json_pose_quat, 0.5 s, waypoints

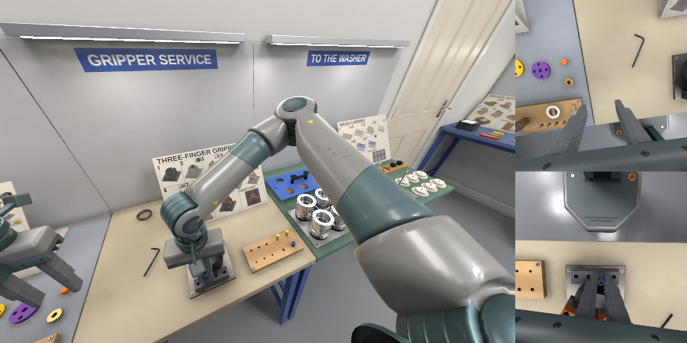R 413 2 62, 0 0 -100, 13 99 0, 13. L 460 295 161, 0 0 -100, 0 -100 0, 54. Base. Camera 136 -34 587, 75 -34 -57, -41 -91 0
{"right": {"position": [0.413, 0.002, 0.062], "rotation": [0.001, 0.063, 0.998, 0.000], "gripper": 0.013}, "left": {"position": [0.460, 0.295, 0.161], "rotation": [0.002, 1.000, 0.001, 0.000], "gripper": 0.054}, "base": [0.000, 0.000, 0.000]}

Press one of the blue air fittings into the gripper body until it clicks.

{"right": {"position": [0.414, 0.002, 0.059], "gripper": 0.000}, "left": {"position": [0.460, 0.296, 0.161], "rotation": [0.001, 1.000, 0.001, 0.000]}}
